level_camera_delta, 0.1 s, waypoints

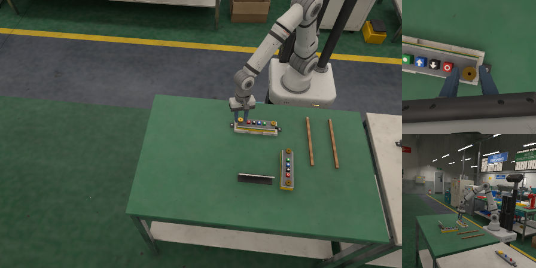R 194 1146 841, 4 98 -19, -99 1 -17, 33. Base. Camera 1206, 0 83 55, 100 0 0

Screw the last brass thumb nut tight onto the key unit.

R499503500519492504500 B500500500
